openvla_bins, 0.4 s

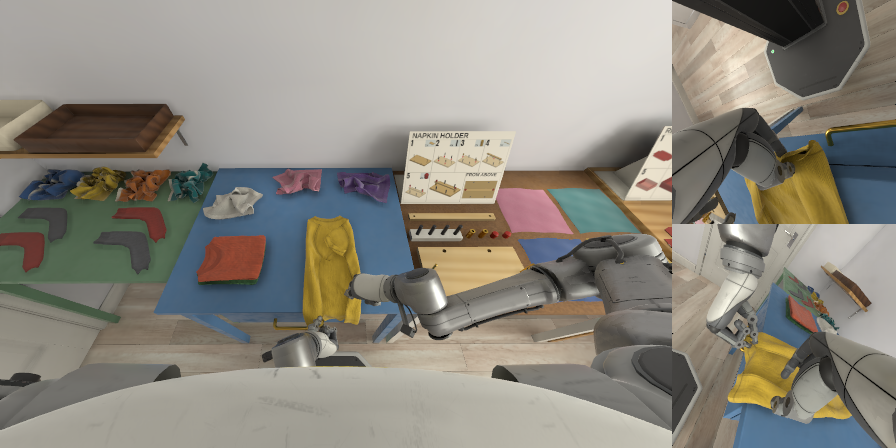R 72 222 663, -4 50 87, -95 -29 13, 17, tips 15 29 134, 16 76 135, 7 47 79, -11 43 71. L -45 301 689, -1 -33 94, -54 -80 -28, 0, tips 17 -42 133, 18 -57 134, 7 -48 68, -11 -47 60. Base. Head 0 54. Camera 1529, 0 -59 -81

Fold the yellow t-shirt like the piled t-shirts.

124 114 144 118 121 111 39 128 128 129 128 127 128 128 128 129 128 128 128 131 134 130 128 128 130 0 126 141 132 126 114 133 128 129 136 128 129 135 128 128 128 128 128
